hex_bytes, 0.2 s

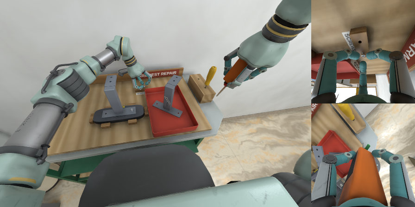R 265 218 309, 4 96 28, 49 23 -84, 41, tips 0 -28 145, 28 16 146, -23 12 146. L -69 415 516, 34 94 -1, -46 17 87, 19, tips 0 18 133, 15 -9 133, -15 -9 133. Base. Head -8 48. Camera 1317, 0 75 67, 100 0 0

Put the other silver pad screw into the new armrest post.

800800800800800800D0680080080080080080080080080080C80683C800800800DE1800800800800800800800800800800800800800800
